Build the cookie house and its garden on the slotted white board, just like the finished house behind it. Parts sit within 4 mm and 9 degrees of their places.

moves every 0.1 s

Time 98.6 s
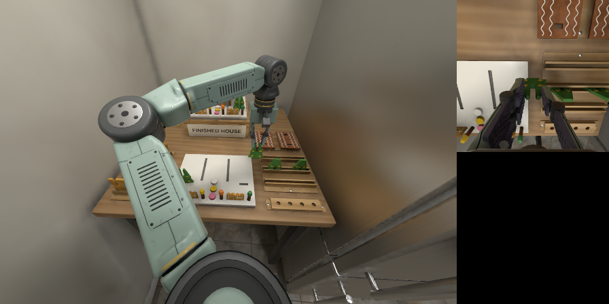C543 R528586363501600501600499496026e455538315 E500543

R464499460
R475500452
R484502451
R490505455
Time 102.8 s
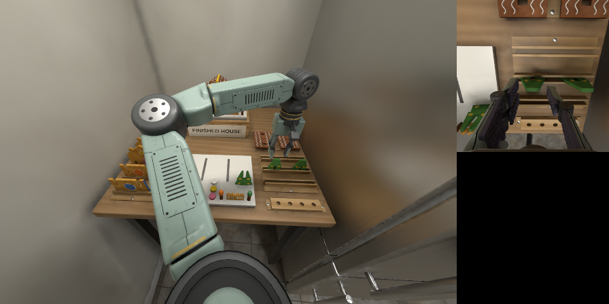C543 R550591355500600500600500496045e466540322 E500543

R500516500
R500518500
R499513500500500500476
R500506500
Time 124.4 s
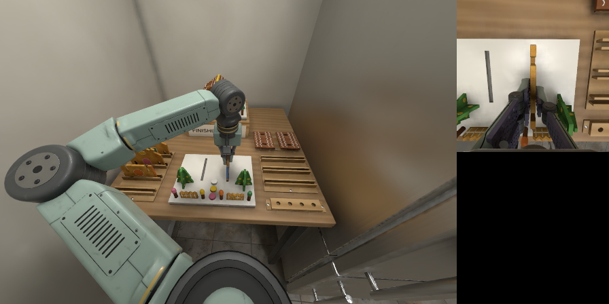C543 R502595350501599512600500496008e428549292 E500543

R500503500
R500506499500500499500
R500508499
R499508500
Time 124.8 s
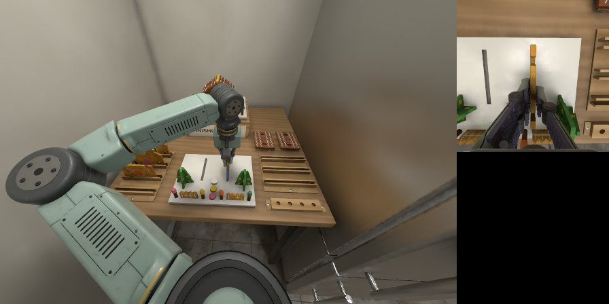C543 R502597350501599512600499496008e427551292 E500543

hold
hold
hold
R500500500500500500513
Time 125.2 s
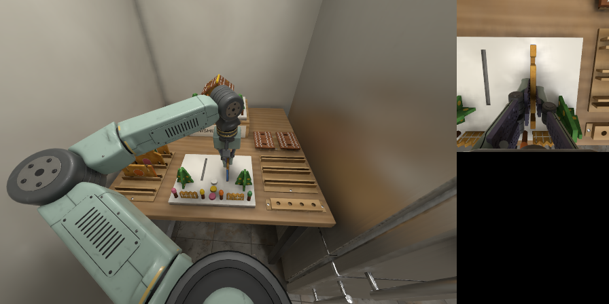C543 R502598350501599512600499496008e427551292 E500543

hold
hold
hold
R500498500
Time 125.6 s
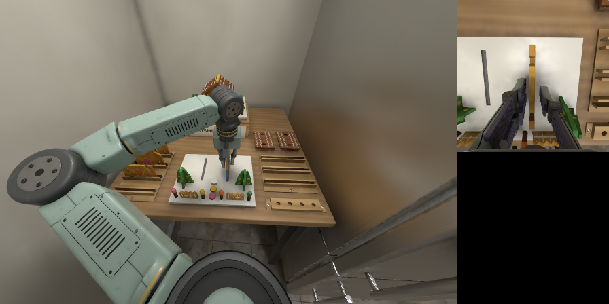C543 R502598350501599512600499496021e427551292 E500543

R500487498
R498474497500500500503
R488469495500496500500
R477471495500491500500
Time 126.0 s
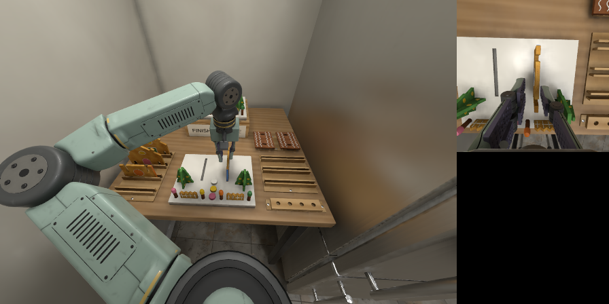C543 R499588349501599513600499499024e427547290 E500543

R465481496499482500500
R456490497499474500500
R449498497500469500500
R445501497500468501500
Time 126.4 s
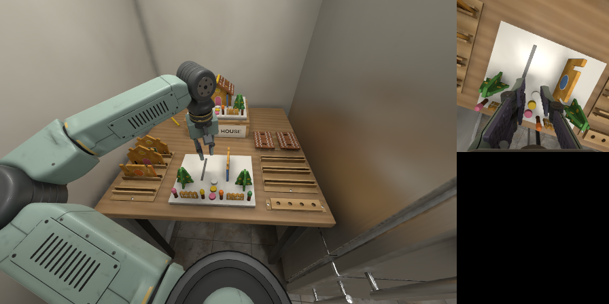C543 R480584347497599512593499536024e422545278 E500543

R444501497500469501500
R444501497500470500500
R444501497500470500500
R444502497499469501500
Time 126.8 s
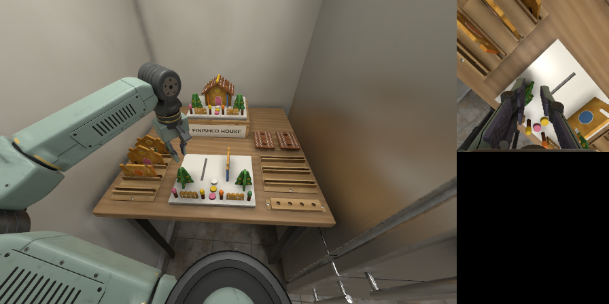C543 R456585346492599509568499573024e418545265 E500543

R443502497499469501500
R443501497500469501500e499494481
R446501497500470501500e500494485
R449502497500470501500e501495490
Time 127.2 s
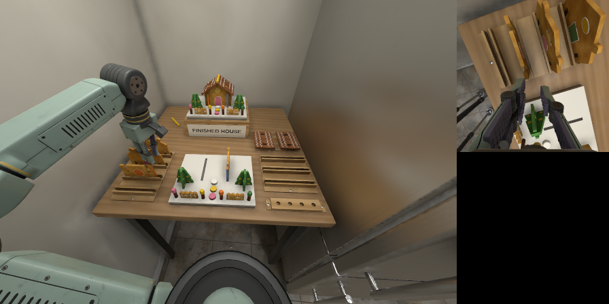C542 R433585345489599504530500595024e418543257 E500543

R457505498500473501500
R467507499500479501500
R477511499500488501500
R485513499
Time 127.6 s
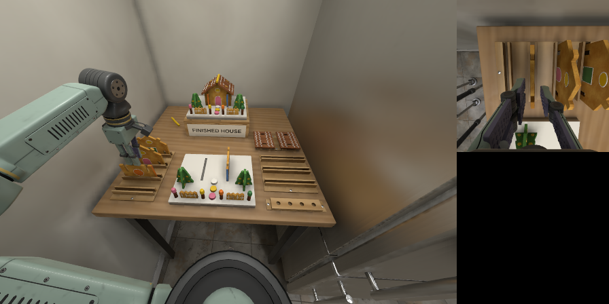C543 R420589344488599500504500600024e418543255 E500543

R494509500
R498504500
hold
R500500500
R501501500
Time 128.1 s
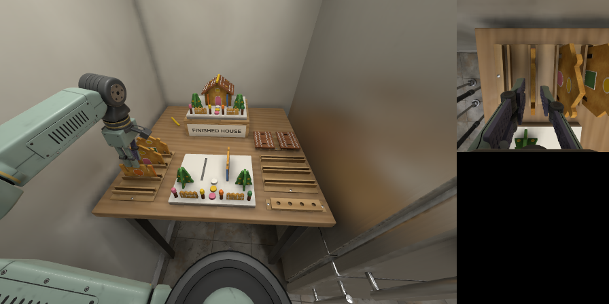C543 R419591344488599500505500600024e417544255 E500543

R501511500
R500521500
R500523500
R500517500500500500484
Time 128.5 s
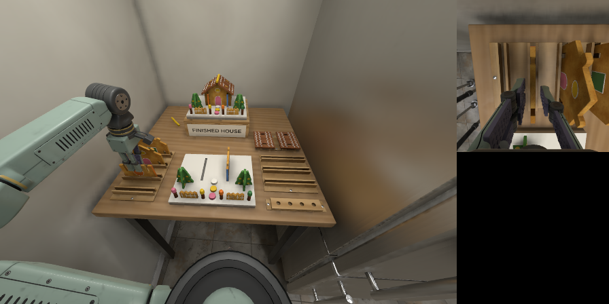C543 R419597344488599500505500600024e416547255 E500543

R500509500
hold
hold
hold
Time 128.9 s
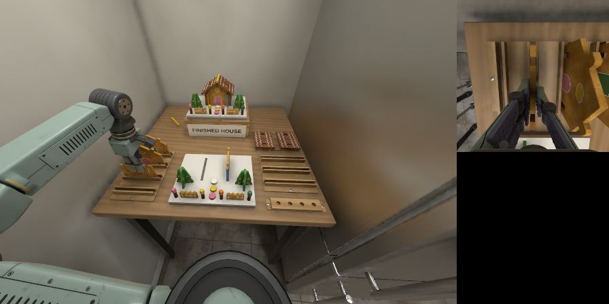C543 R419600344488599500505500600008e416548255 E500543

hold
R500498500
R500488500
R500476500
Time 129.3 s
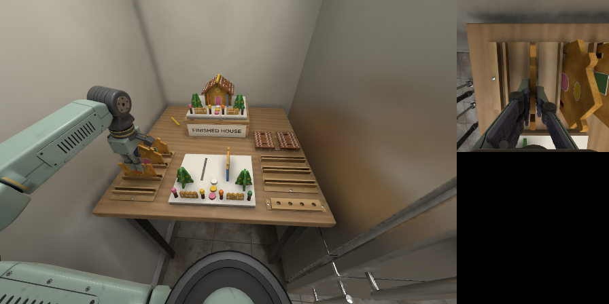C543 R419596344488599500505500600008e416547254 E500543

R501463500500504499500
R500456500500508499500
R501449500500511499500
R503447500499513500500
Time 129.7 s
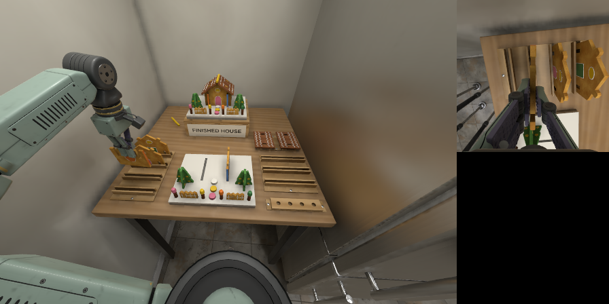C543 R419577344489599502517500599008e418540255 E500543

R512453502499516500500e507486509
R522462503500520499500e504493511
R531480504500524499500
R537493505500528500500
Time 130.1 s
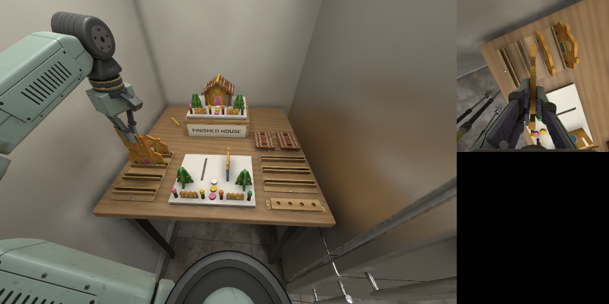C543 R429564345491599505546500589008e421536259 E500543

R543504506500529500500
R547509507500529500500
R549511506500529500500
R550511506500530500500
